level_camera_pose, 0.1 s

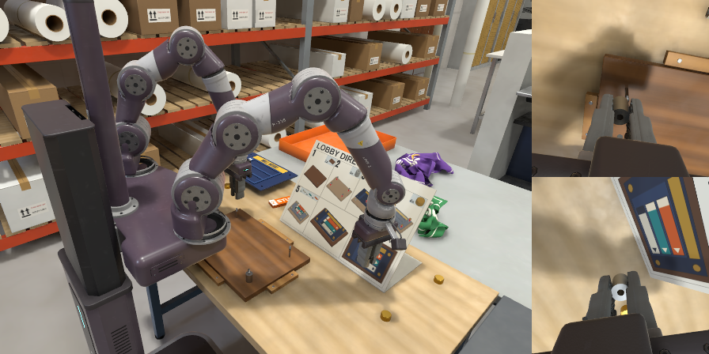R 270 610 713, -4 100 9, 90 -1 44, 17. L -81 609 1028, 0 100 1, 65 1 -76, 18. Base. Camera 714, 1 47 88, 100 -2 0
R568652428496600509590499544017 L480652507500600501565501424018 B500500500

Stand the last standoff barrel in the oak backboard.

R556652435495599509588500548000 L480652504500600500565500424000
